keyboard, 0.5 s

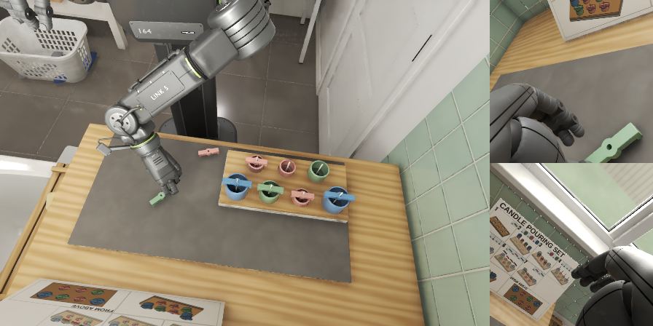R -195 206 324, -5 99 -10, -21 -11 -97, 81, tips 13 -10 103, 18 89 104, 3 90 105, -11 90 102, -24 88 86. L -159 654 290, 1 100 0, -67 0 74, 23, tips 13 -21 105, 20 -57 106, 6 -57 105, -8 -33 55, -17 -33 50. Base. Camera 713, 5 87 48, 100 -6 0

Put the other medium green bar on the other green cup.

R> d1 L> d1 f2
